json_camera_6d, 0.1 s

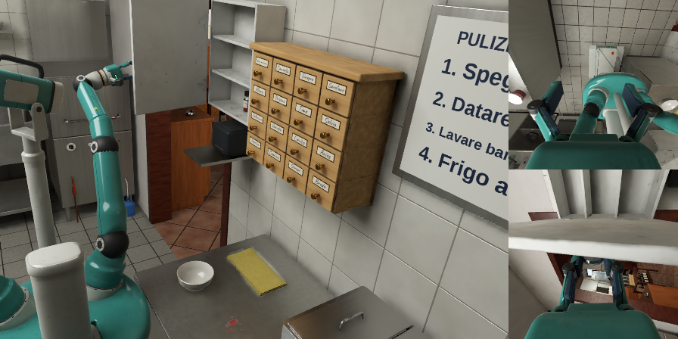R -461 -412 1633, 82 -38 43, 11 84 54, 33. L -995 -26 1368, -8 91 41, 84 -16 52, 96. Camera 1943, 8 -91 -41
{"right": {"position": [-0.461, -0.412, 1.633], "rotation": [0.564, 0.389, -0.729, 0.114, 0.837, 0.535], "gripper": 0.033}, "left": {"position": [-0.995, -0.026, 1.368], "rotation": [-0.537, -0.387, 0.749, 0.840, -0.165, 0.517], "gripper": 0.096}}

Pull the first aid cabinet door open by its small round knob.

{"right": {"position": [-0.465, -0.412, 1.633], "rotation": [0.572, 0.376, -0.729, 0.132, 0.835, 0.534], "gripper": 0.052}, "left": {"position": [-0.995, -0.026, 1.369], "rotation": [-0.537, -0.388, 0.749, 0.840, -0.165, 0.517], "gripper": 0.096}}
